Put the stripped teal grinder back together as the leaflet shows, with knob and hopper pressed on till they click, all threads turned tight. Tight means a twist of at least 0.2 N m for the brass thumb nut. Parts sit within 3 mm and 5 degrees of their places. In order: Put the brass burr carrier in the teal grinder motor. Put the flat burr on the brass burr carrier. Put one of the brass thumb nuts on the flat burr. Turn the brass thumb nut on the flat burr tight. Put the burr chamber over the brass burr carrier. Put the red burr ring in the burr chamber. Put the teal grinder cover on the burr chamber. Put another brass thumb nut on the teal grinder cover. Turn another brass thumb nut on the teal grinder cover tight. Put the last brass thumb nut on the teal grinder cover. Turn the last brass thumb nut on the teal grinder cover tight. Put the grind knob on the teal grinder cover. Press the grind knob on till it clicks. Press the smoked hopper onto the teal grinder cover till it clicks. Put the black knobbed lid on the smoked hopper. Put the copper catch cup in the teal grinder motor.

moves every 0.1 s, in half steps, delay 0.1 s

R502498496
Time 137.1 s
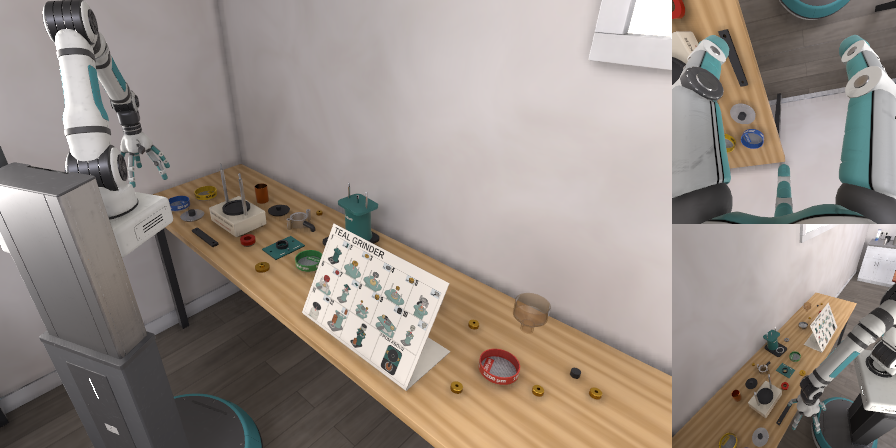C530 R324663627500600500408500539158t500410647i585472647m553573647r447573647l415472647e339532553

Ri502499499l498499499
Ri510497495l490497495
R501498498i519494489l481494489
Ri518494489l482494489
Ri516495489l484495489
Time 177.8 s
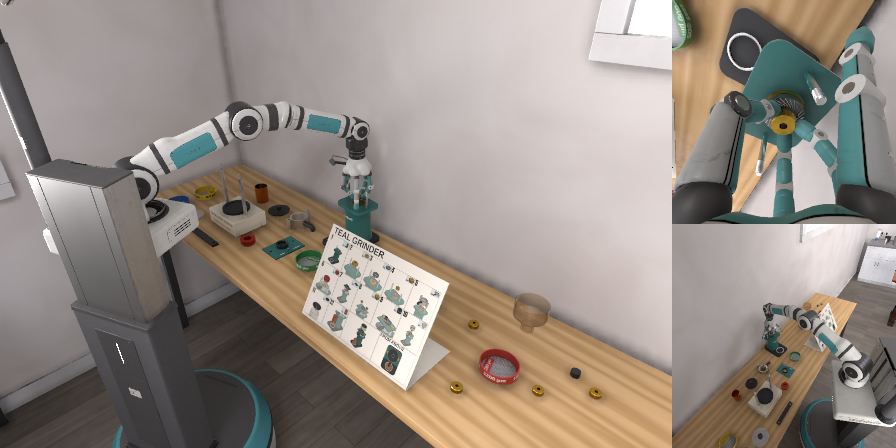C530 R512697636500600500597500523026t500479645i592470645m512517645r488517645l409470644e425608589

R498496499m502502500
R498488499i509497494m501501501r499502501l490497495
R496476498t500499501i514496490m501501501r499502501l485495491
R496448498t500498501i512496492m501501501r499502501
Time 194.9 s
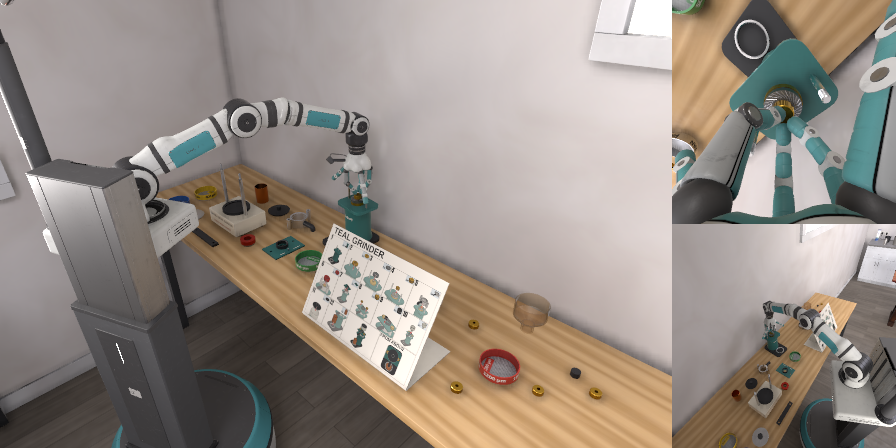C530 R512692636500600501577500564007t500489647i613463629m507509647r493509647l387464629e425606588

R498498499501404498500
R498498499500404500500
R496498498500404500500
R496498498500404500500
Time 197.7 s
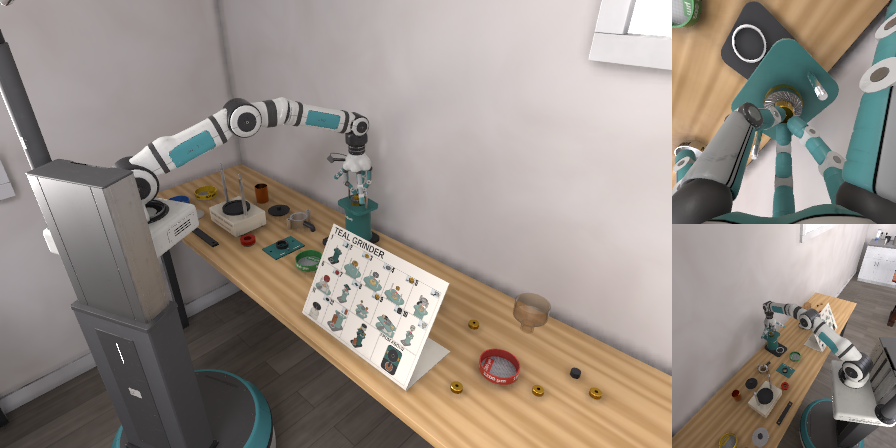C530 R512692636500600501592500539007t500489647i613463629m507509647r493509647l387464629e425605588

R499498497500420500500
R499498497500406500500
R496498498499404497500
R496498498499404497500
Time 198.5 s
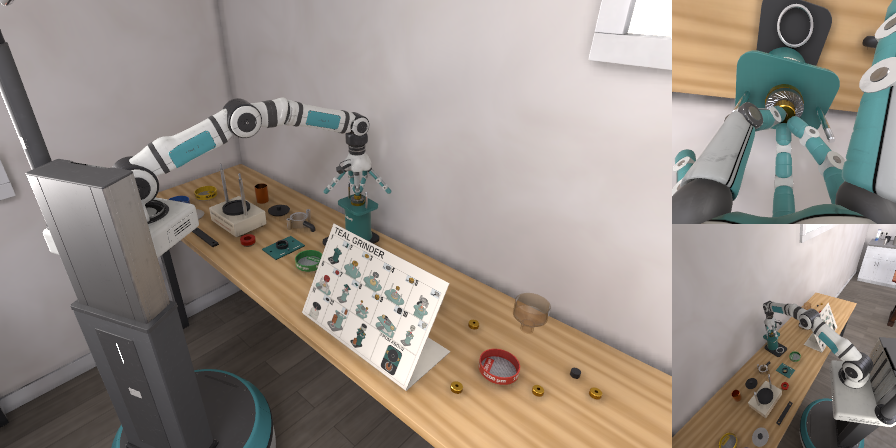C530 R512692636500600501498499600007t500489647i613463629m507509647r493509647l387464629e425605588

R496514498500508500500
R496512498500556500500
R496512498500590500500
R496512498500604500500
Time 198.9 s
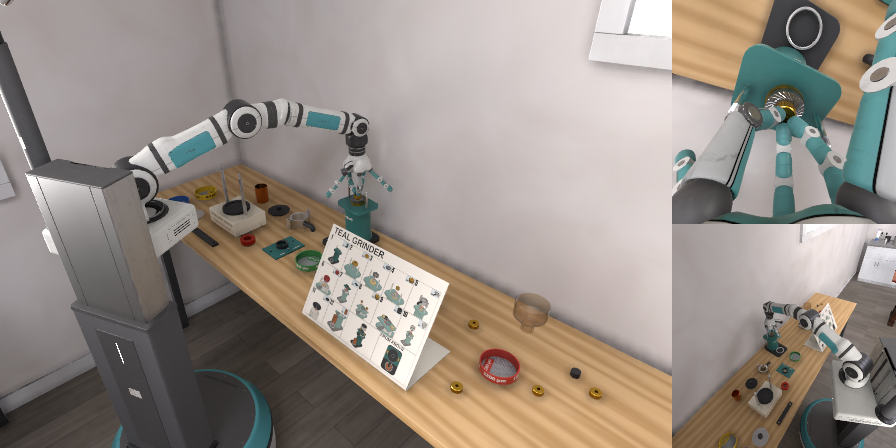C530 R512693636501600501505499600006t500489647i613463629m508509647r493509647l387464629e425606588

R496512498499606502500
R496512498501608503500m498501500
R496512500502608501500
R496512500502606501500r500501500
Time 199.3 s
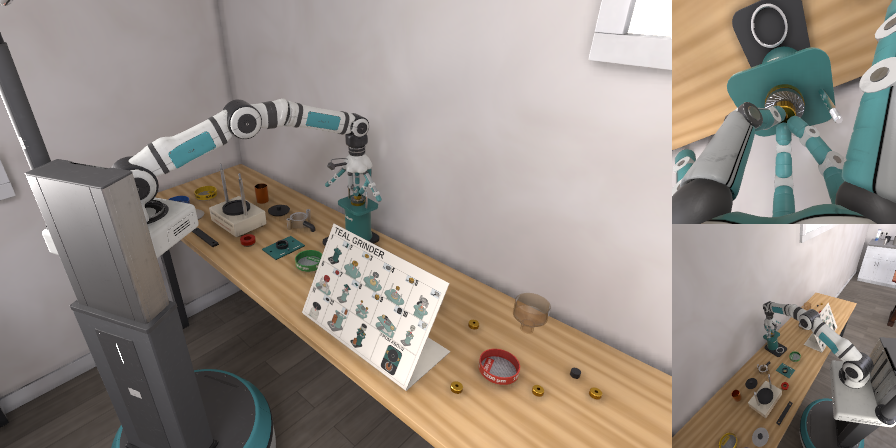C530 R512693636501600500567499575006t500489647i613463629m508508647r493508647l387464629e425606588

R496510500501606503500
R497510501501608503500m499500500
R497510501500608500500r501501500
R496506500500584500500
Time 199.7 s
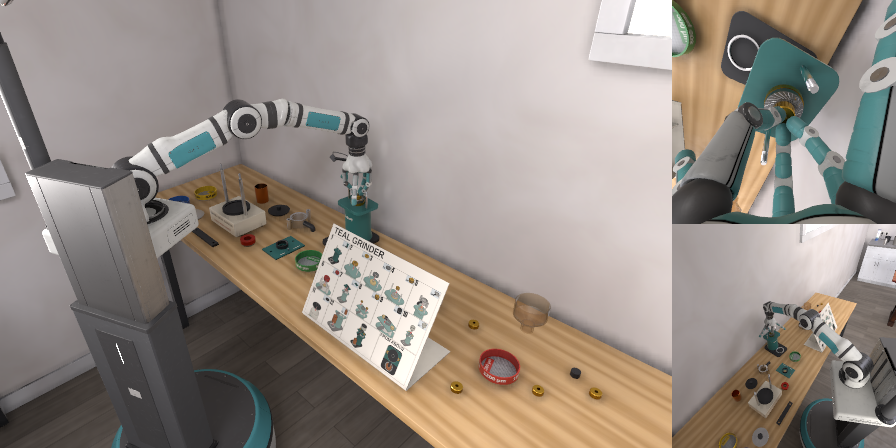C530 R512693636500600500600500496006t500489646i613463629m507508646r493508646l387464629e425606588

R496496500502542501500m500501500
R496492498502492501500
R496492498500444500500
R497494497500414500500r501500500
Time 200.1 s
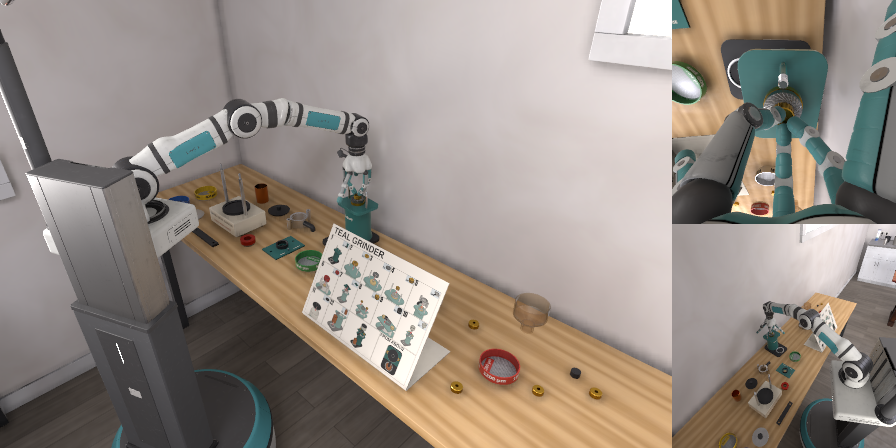C530 R512693636500600501598500480007t500489647i613463629m507509647r493510647l387464629e425605588

R496496498500404500500
R498498499501404498500r501499500
R498498499499404497500
R496496498498404499500
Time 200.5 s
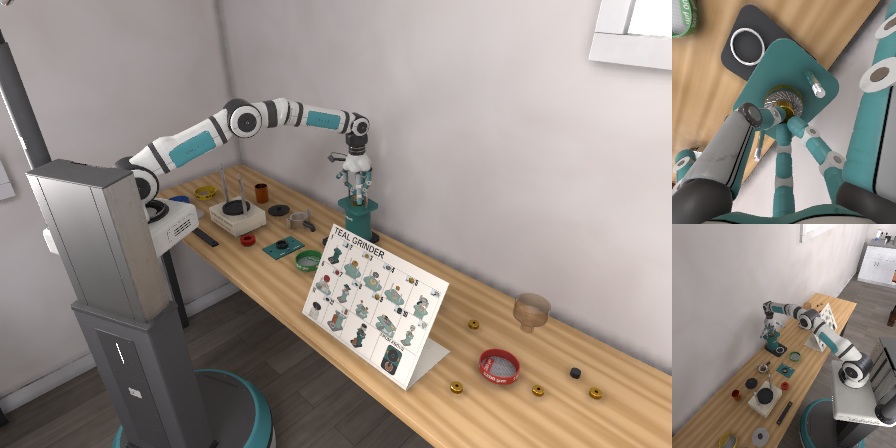C530 R512693636500600501588499548007t500489647i613463629m507509647r493509647l387464629e425605588

R496496498500404500500
R496498498500404500500
R496498498500404500500
R498498499498404499500
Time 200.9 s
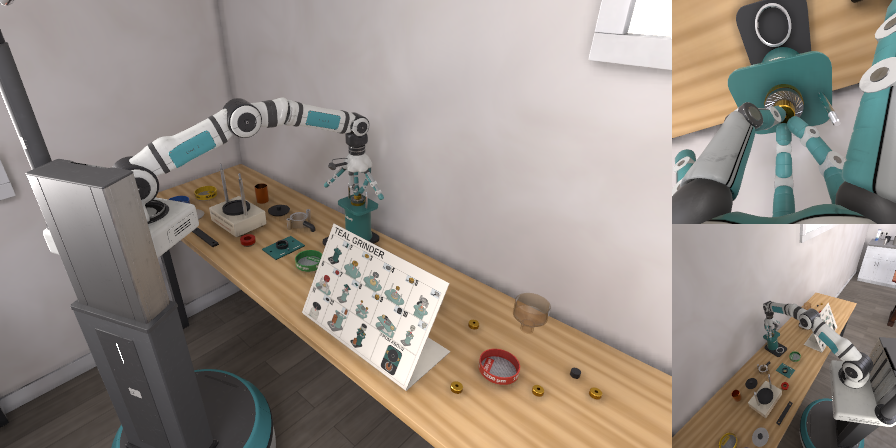C530 R512692636500600501534499594007t500489647i613463629m507509647r493509647l387464629e425605588

R498498499499404497500
R496502498501430498500
R496510498500480500500
R498514499500534500500
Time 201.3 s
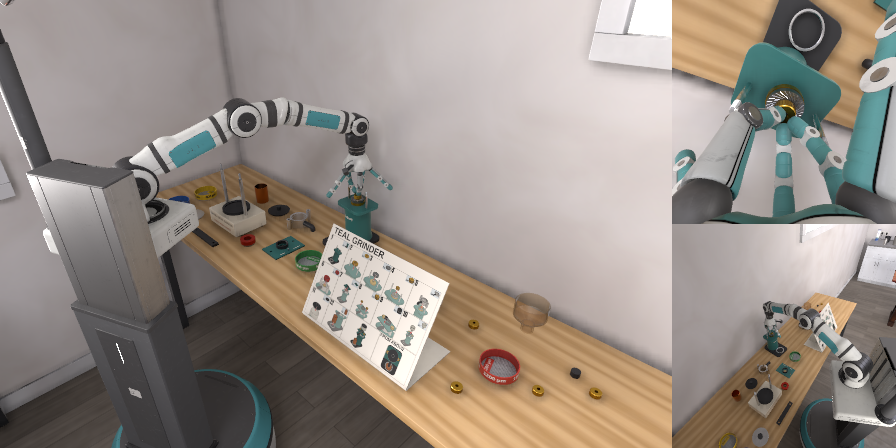C530 R512693636501600501479500598007t500489647i613463629m507509647r493509647l387464629e425605588

R496512498500576500500
R496512498501598503500r499500500
R496512498501606503500
R496512498501608503500
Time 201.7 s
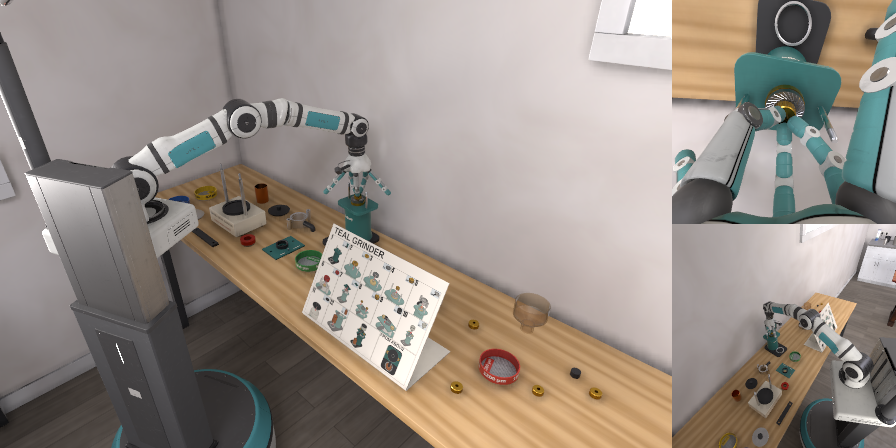C530 R512693636501600501523499597006t500489647i613463629m508509647r494509647l387464629e425606588

R496510500500608500500
R496510500500608500500
R497510501502608501500
R497510501502608501500
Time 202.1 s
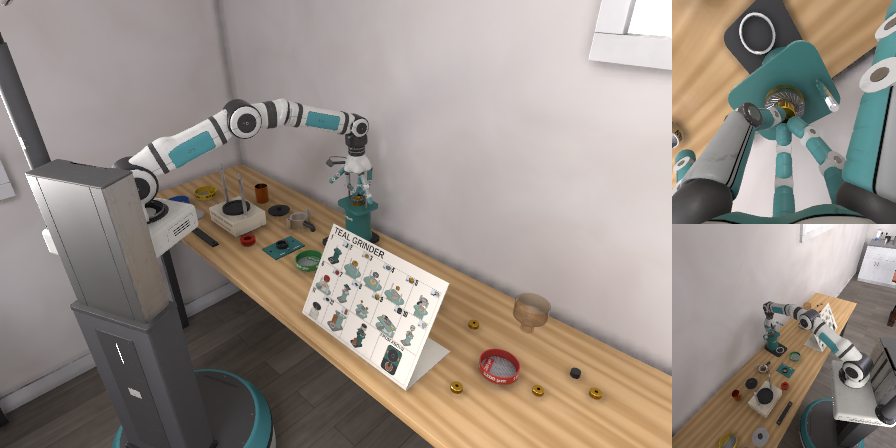C530 R512693636501600500590499543006t500489647i613463629m507509646r493509647l387464629e425606588

R497510501502606501500
R497508501502600501500
R497502501502564501500
R496494500500524500500r501500500
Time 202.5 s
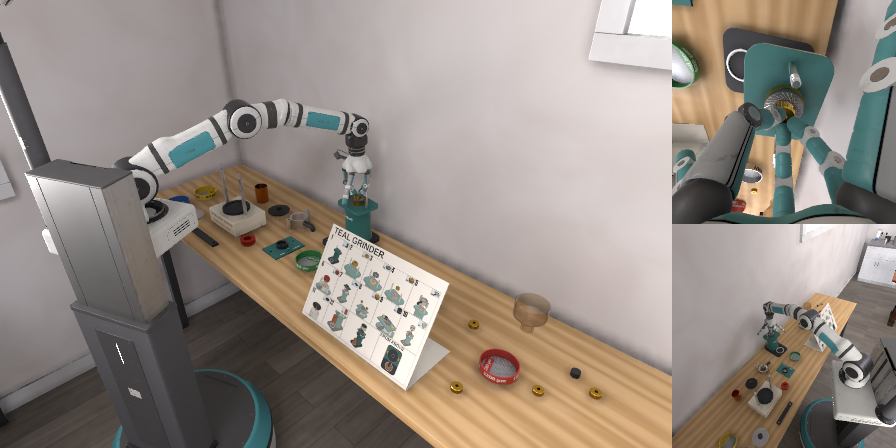C530 R512693636501600500596500473006t500490646i613463629m507509646r493509646l387464629e425606588

R496492498
R496492498r501500500
hold
hold
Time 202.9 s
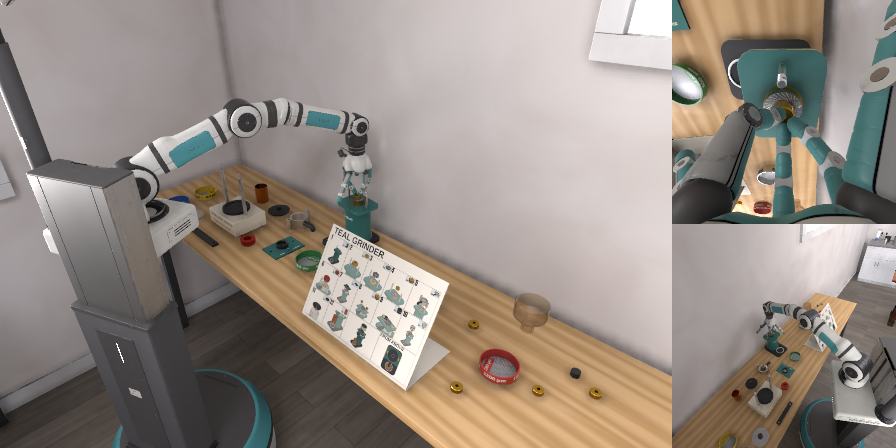C530 R512693636501600500595500469007t500489647i613463629m507509647r493509647l387464629e425605588

R498498499500462500500
R498498499500420500500
R496498498500404500500
R497496497500404500500
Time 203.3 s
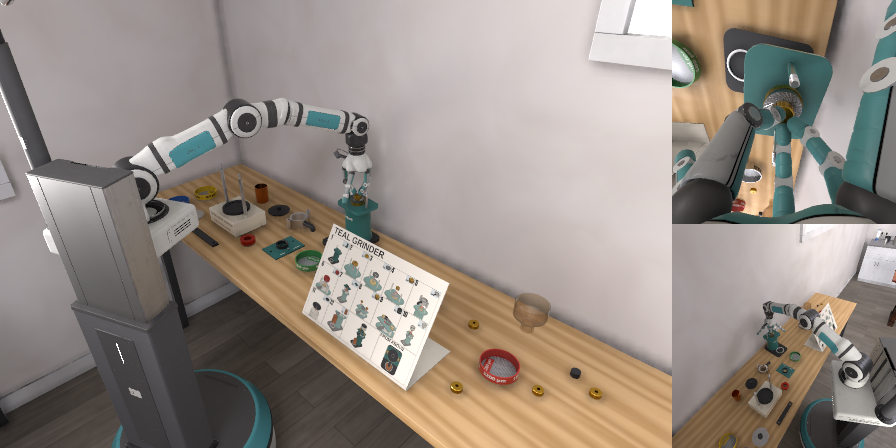C530 R512693636500600500600500497007t500489647i613463629m507509647r493509647l387464629e425606588

R497496497500404500500
R498498499501404498500
R498498499501404498500
R496498498498404499500
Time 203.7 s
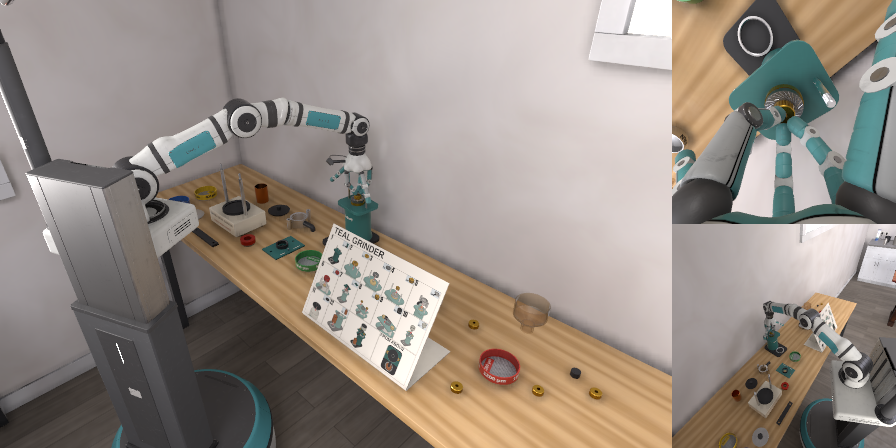C530 R512693636500600501571499570007t500489647i613463629m507509647r493509647l387464629e425605588

R496498498498404499500
R496498500500404500500
R498496499500404500500
R498500499501412498500
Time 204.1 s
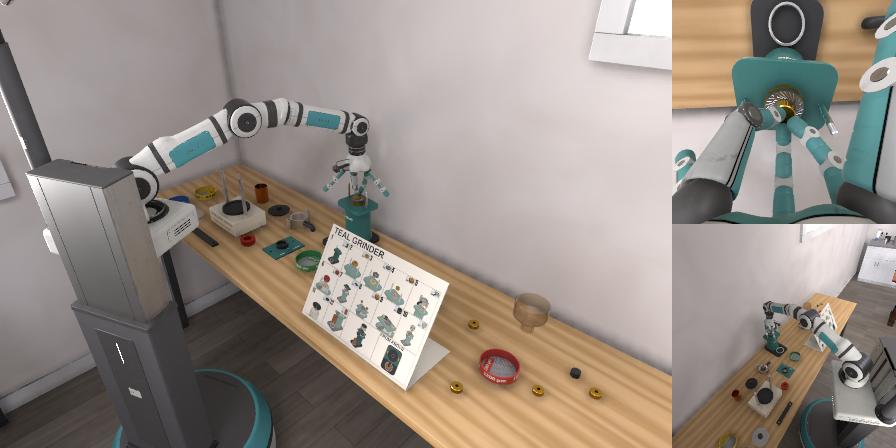C530 R512693636500600501516499599007t500489647i613463629m507509647r493509647l387464629e425606588

R496512498501456498500
R496522498500508500500
R496522498499556502500
R496522498499590502500
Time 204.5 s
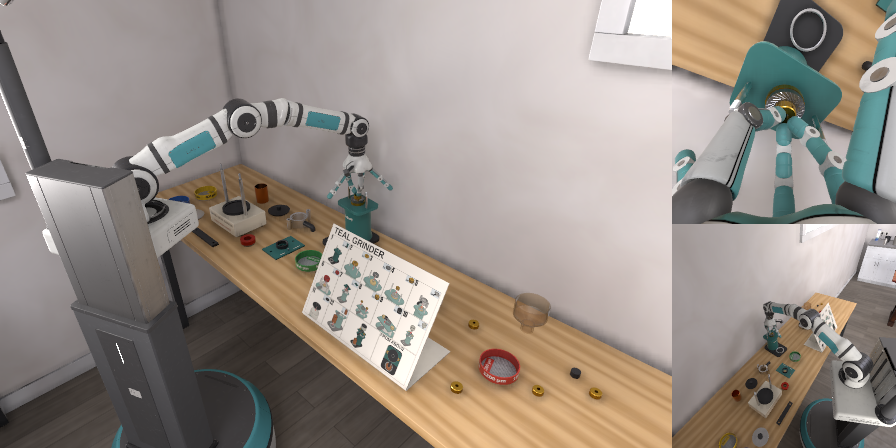C530 R512693636501600501483499599006t500489646i613463629m508509647r494509647l387464629e425606588

R496522498499604502500
R496522498499606502500m498500500
R496522500501608503500
R496522500501608503500
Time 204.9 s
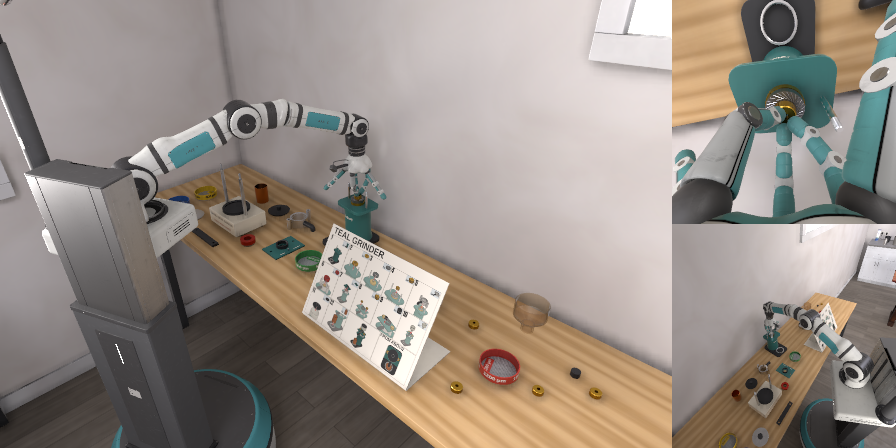C530 R512693636501600500559499581006t500489646i613463629m508509646r493509647l387464629e425607588

R496522500501608503500m498501500
R496522500501606503500
R496522500502606501500
R497522503502608501500m499500500
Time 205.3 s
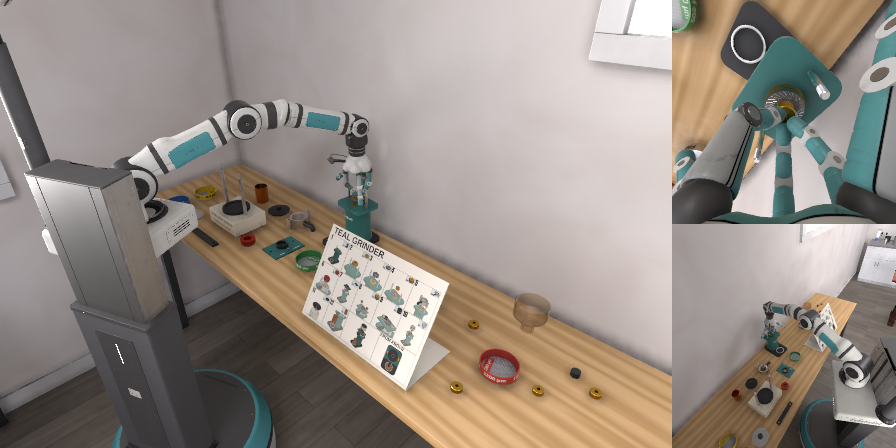C530 R512693635501600500599499516006t500489646i613463629m507509646r493509647l387464629e425606588

R497514503501584503500
R497500503499542502500
R497492503500492500500
R497492501500444500500
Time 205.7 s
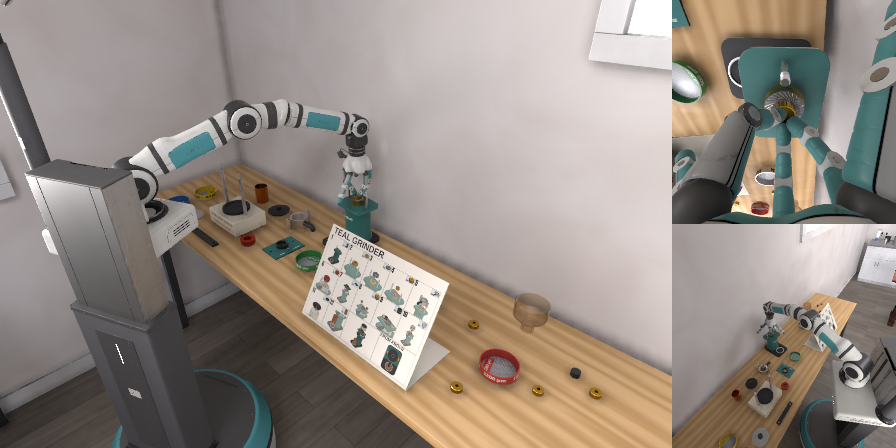C530 R512693635500600500595500469006t500489647i613463629m507508647r493509647l387464629e425607588

R497492497500414500500
R497496497501404498500
R498496499501404498500
R496498498500404500500
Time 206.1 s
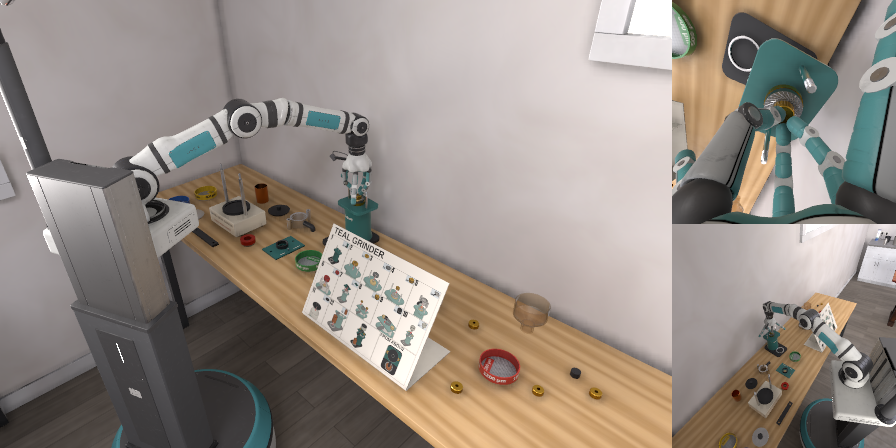C530 R512693636501600500595499532007t500489647i613463629m507509647r493509647l387464629e425605588

R496498498500404500500
R496498498500404500500
R496496498498404499500
R498498499498404499500
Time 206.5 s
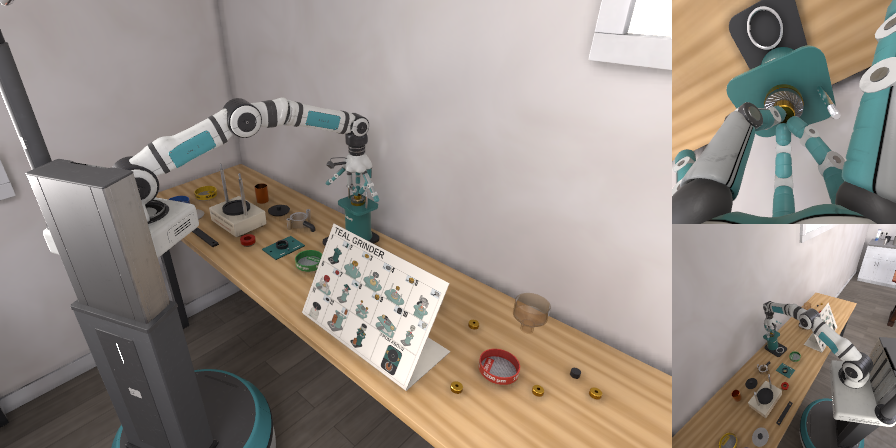C530 R512693636500600501550499587007t500489647i613463629m507509647r493509647l387464629e425605588

R498498499500404500500
R496498498500404500500
R496496498501424498500
R496498498501464498500
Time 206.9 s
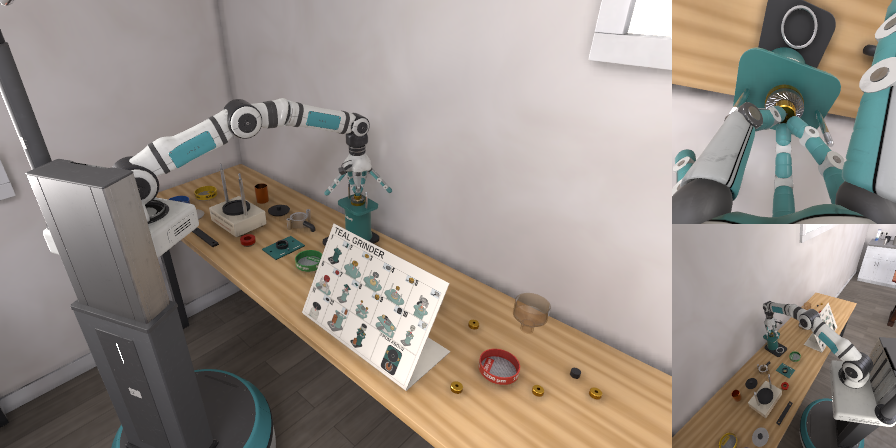C530 R512693636500600500482500598007t500489647i613463629m507509647r493509647l387464629e425605588

R496498498500492500500
hold
hold
R498512499500512500500
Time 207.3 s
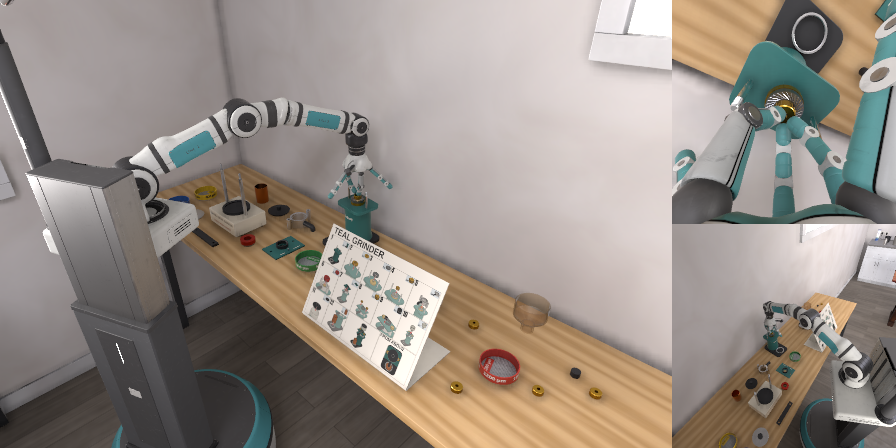C530 R512693636500600501474500596007t500489647i613463629m507509647r493509647l387464629e425605588

R498524499500528500500
R496522498500560500500
R496522498500588500500m499501500
R496522498499602502500
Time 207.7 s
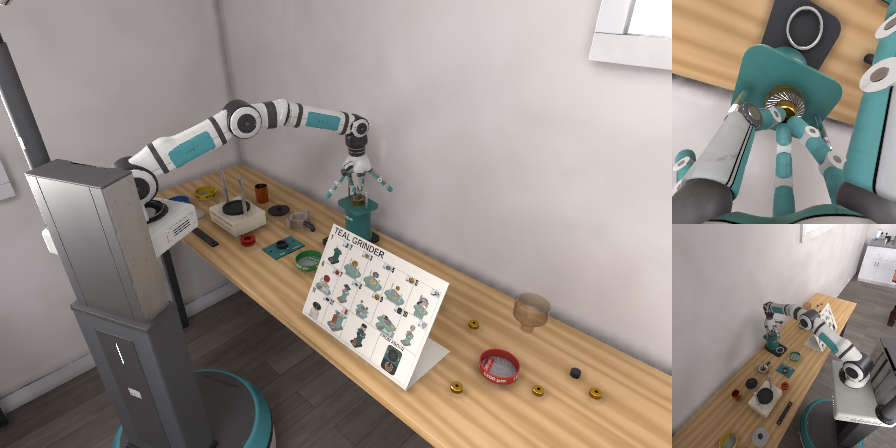C530 R512693636501600501496499600006t500489646i613463629m508508646r493509647l387464629e425606588

R496522498501606503500m498501500
R496522500501608503500
R496522500501606503500
R497522501501606503500m499501500
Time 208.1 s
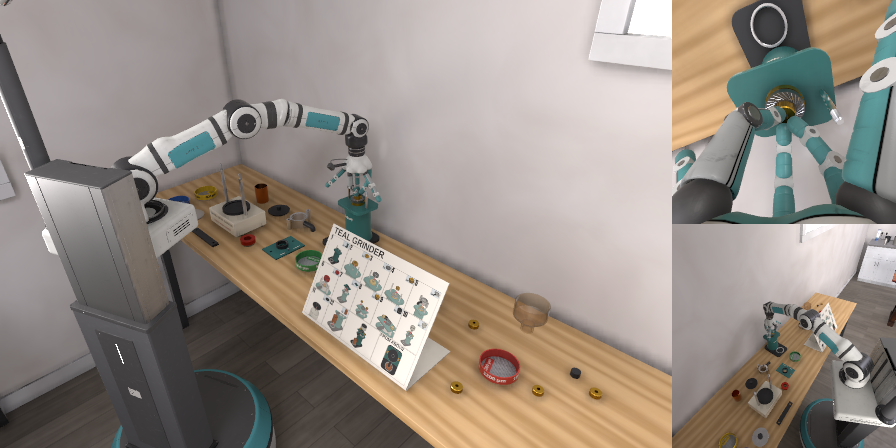C530 R512694636501600500574499567006t500489646i613463629m507508646r493509647l387464629e425607589

R497522501501606503500
R497520501502606501500
R497520503502606501500
R497512503502584501500
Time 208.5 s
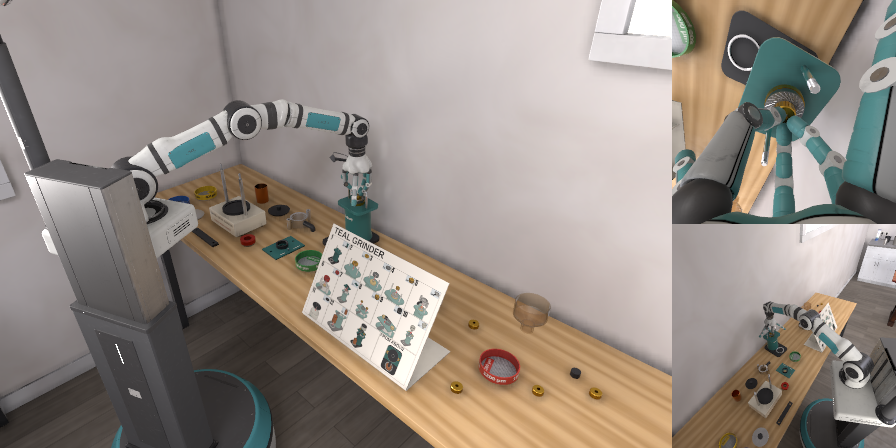C530 R512694636501600501600499496005t500490646i613463629m508508646r494509646l387464629e425607588

R496498500499542502500r499501501
R494490500499490502500t500497502m498502501
R496490498500442500500
R497492497501414498500t500499500m499500500
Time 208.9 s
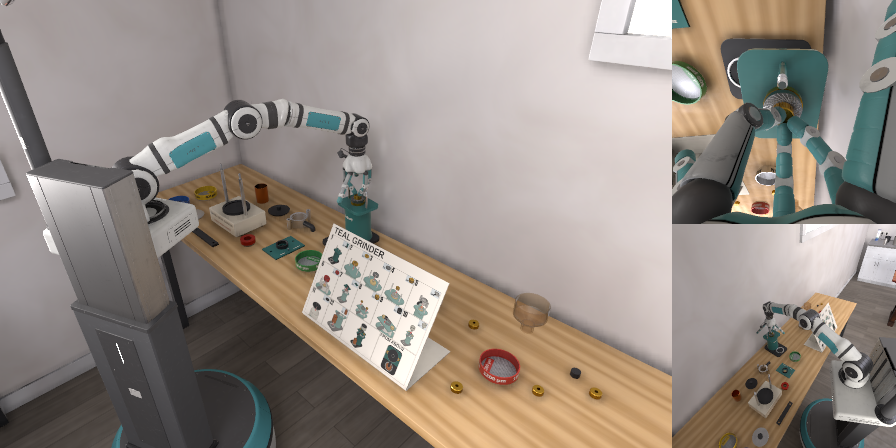C530 R512693636500600500598500480007t500489647i613463629m507509647r493509647l387464629e425606589

R497496497500404500500t500501500
R496496498500404500500
R498498499500404500500t500501500
R498498499500404500500
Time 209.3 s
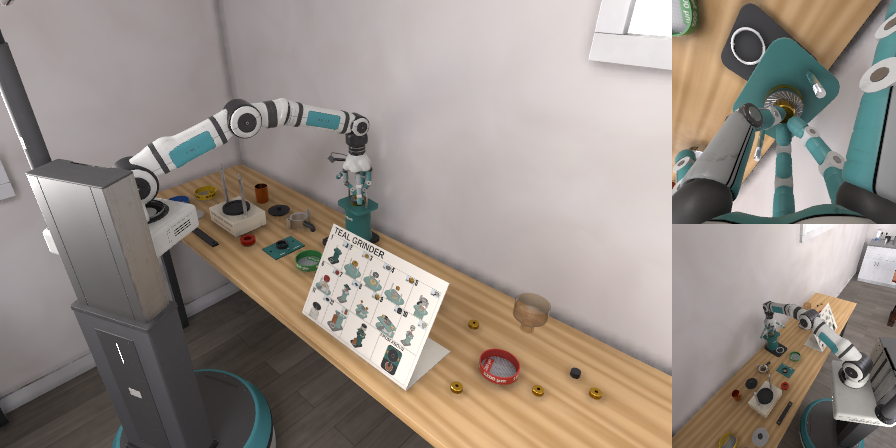C530 R512693636500600500591500540007t500489647i613463629m507509647r493510647l387464629e425606588

R496498498500404500500
R496496498501404498500
R496496498501404498500
R496498498498404499500
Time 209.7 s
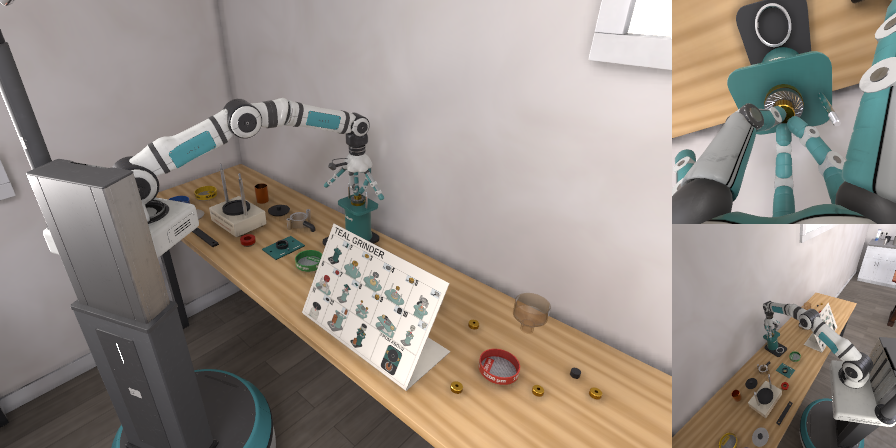C530 R512693636500600501542499591007t500489647i613463629m507509647r493510647l387464629e425605588

R498498499498404499500
R498506499500432500500
R496520498500480500500
R496524498501532498500
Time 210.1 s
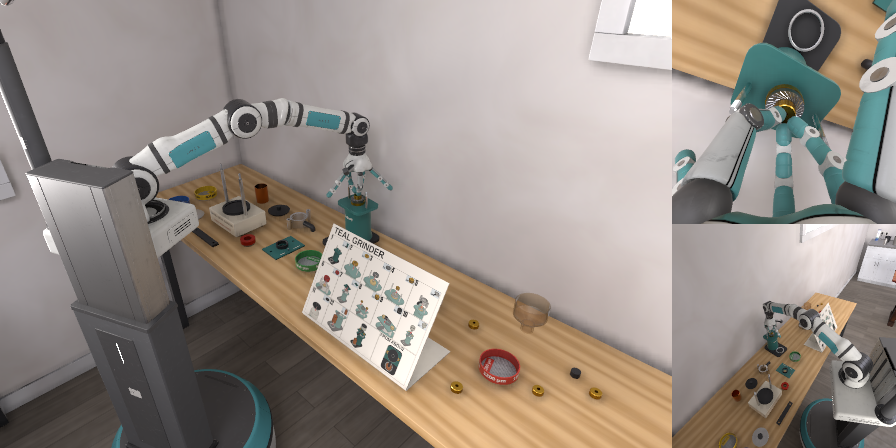C530 R512693636500600500478500598006t500490647i613463629m508509647r493509647l387464629e425606588

R496522498500576500500t500499500
R496522498501600503500m498501500r500499500
R496520498501606503500m497502500
R496520498499608502500t500497501
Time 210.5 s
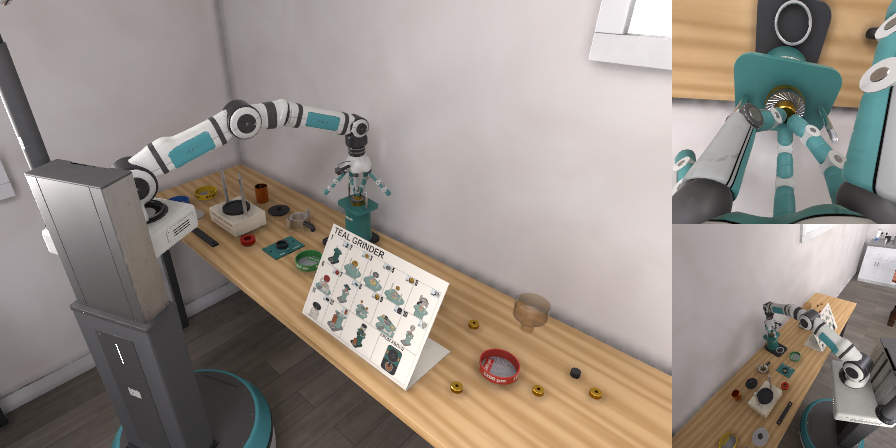C530 R512694636501600501523499597004t500491646i613463629m509506646r495509646l387464629e425606588

R494520498499608502500m496504501r497499501
R494520498501608503500m497504501r495499501
R495520496501608503500t500496502m498503501
R494518493500608504500
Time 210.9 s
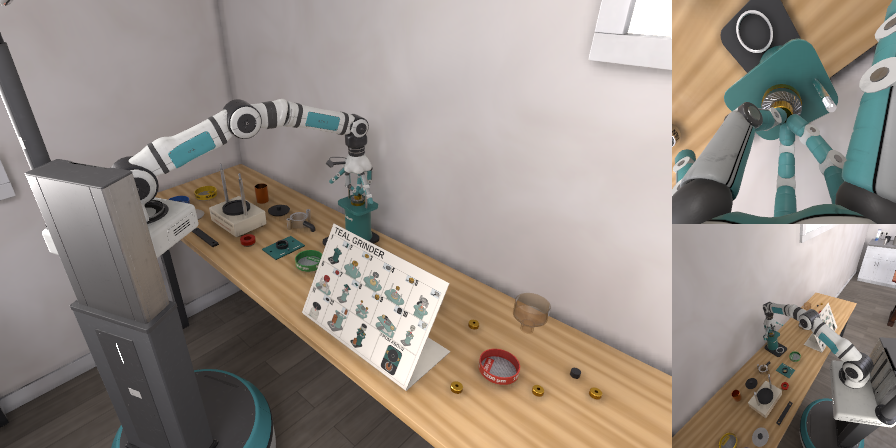C530 R512694637502600501585498553004t500491645i613463629m509505645r497510646l387464629e425606589

R496518494500608504500t500495503r493499502
R496516494499602502500m498505502
R495502496499564502500t500494504r492499503
R494484498499524502500m497506503
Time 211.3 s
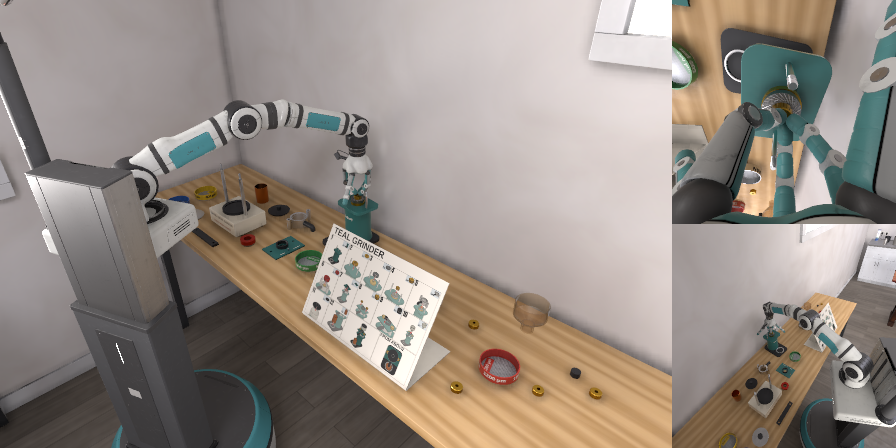C530 R512694636501600500596499473003t500491645i613463629m509505645r495508645l387464629e425607589

R495462496m497506502
R497444497501498498500t500498500m500502500r500502500
R495458496500470500500t500498498m503503499r501505499
R496482498500440500500t500495498m506505499r499508499
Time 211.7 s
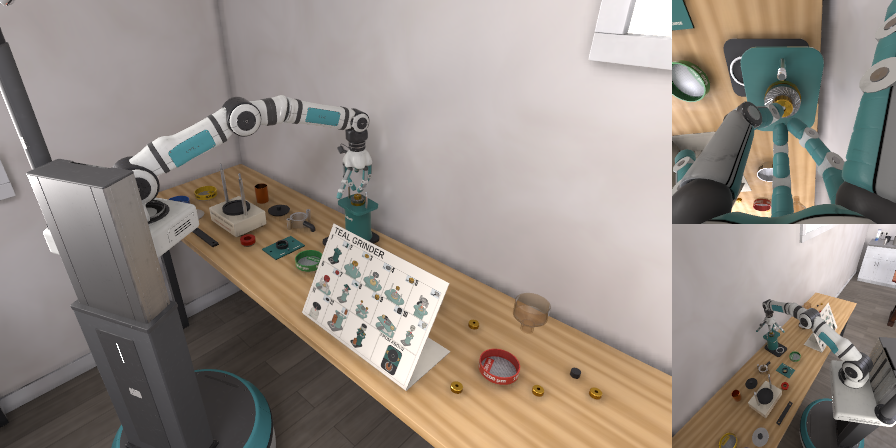C530 R512687636501600500595499470011t500485648i613463629m506511648r489508648l387464629e424603588

R498498499500428500500t500492499m507508500r496509500
R498498499500426500500t500491500m506508500r495509500
R496498498500424500500
R496498498500428500500
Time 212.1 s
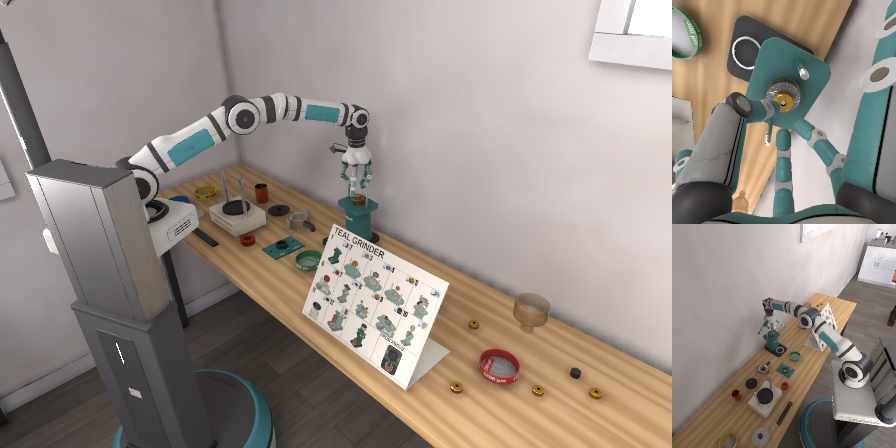C530 R512686636500600500597500526030t500476647i613463629m513519646r487518647l387464629e424603588

R496498498500456500500
R498498499500484500500
hold
hold
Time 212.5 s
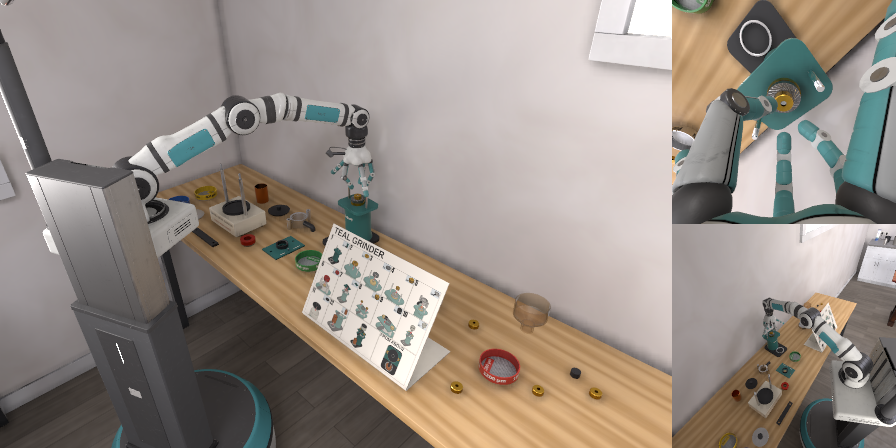C530 R512686636500600501586500551034t500475647i613463629m515520646r485520647l387464629e424603588

R496498498501470498500
R496498498501438498500
R496496498498426499500
R496502498498430499500
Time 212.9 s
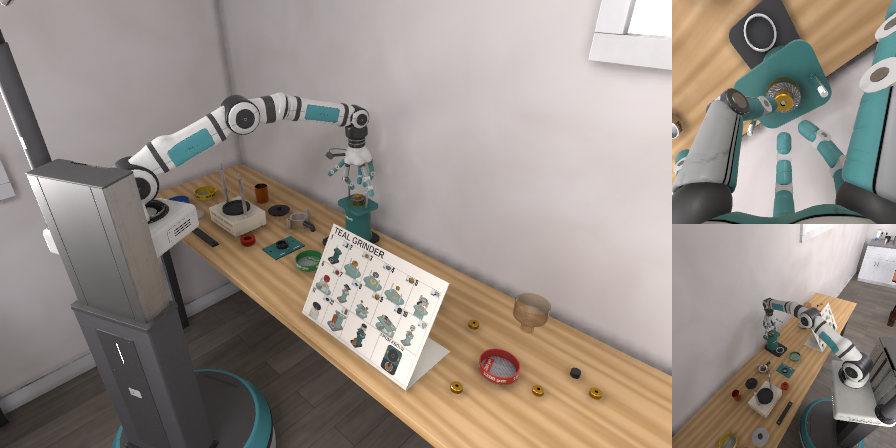C530 R512686636500600501572499569034t500475647i613463629m515520646r485520647l387464629e424603588

R497526501500456500500
R498548499500484500500
R498546499
R496530498
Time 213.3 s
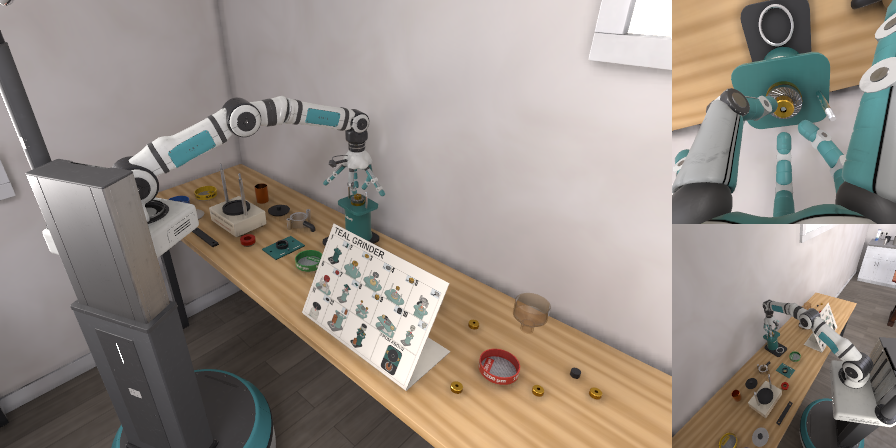C530 R512693636500600500545500589034t500475647i613463629m515520646r485520647l387464629e425606588

R496518498
R496510498
hold
hold
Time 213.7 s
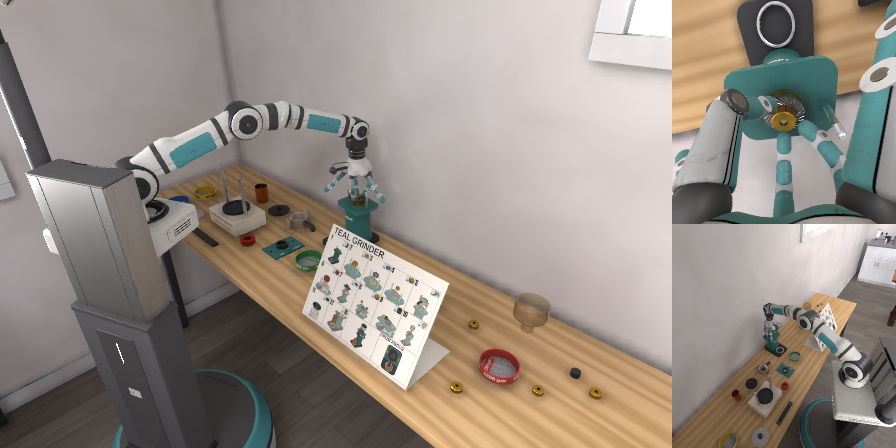C530 R512697636500600500545500589034t500475647i613463629m515520646r485520647l387464629e425607589

Rt500502500m499499500r501498500
Rt500506500m497496500r503496500
Rr503496500
Rt500506500m497496500r503496500
Rt500502499m500499499r501499499
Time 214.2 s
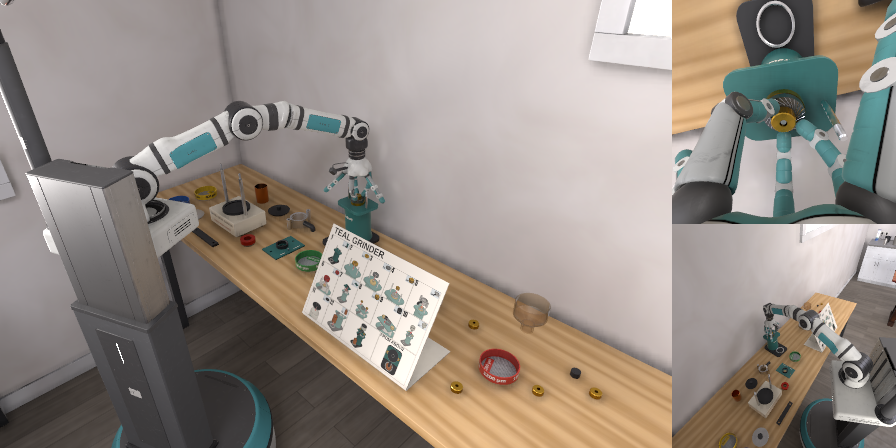C530 R512697636500600500546500589026t500479647i613463629m512517647r488517647l387464629e425607589

R498498499t500509495i498500501m496494496r504494496l502501502
Rt500518488i496501504m491487491r509487491l506502505
Rt500527482i494502505m487481486r513481486
Rt500531477i494502505m484478482r516478482l506502505
